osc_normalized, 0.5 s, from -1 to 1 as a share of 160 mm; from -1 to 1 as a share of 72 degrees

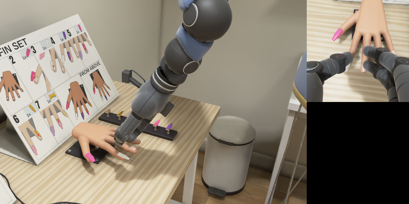R 669 58 98, 44 -20 -87, -47 -88 -3, 18, tips 0 -20 177, 15 18 178, -15 21 180. Base. Camera 671 779 599, -8 -87 -49, -100 7 4

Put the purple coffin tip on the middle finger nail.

[-0.342, -0.381, 0.009, -0.037, -0.008, 0.505, 0.78, 0.000, 0.000, 0.000, 0.000, 0.000, 0.000, 0.000, -0.006, -0.004, 0.000, 0.001, 0.001]
